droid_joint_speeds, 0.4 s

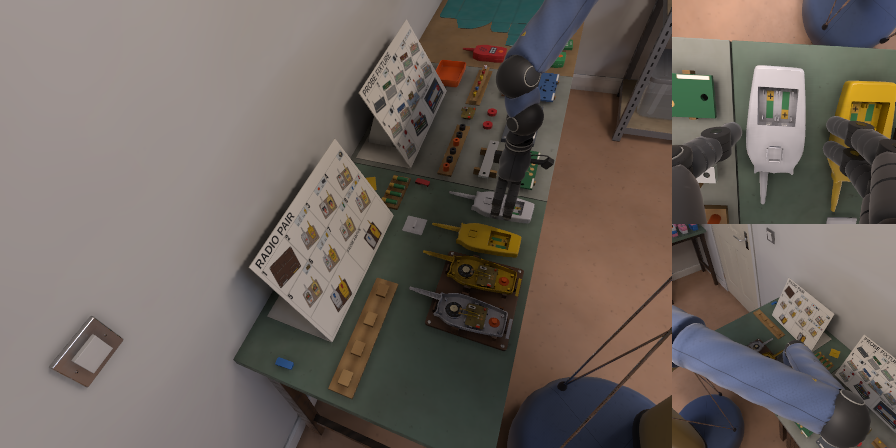R joints 73 76 -117 125 -54 -27 53, 405 -454 65, -1 1 -100, 20 98 1, 94, tips 0 -59 176, 15 57 178, -15 57 178. Torso joints 896. Base. Camera 541 371 979, 26 -57 -78, -96 -24 -15

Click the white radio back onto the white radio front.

[-0.04, 0.01, 0.00, -0.05, 0.07, 0.00, -0.08, 0.38, 0.000, 0.000, 0.000, 0.000, 0.000, 0.000, 0.000, 0.000, 0.000, 0.000, 0.000, 0.000, -0.002]
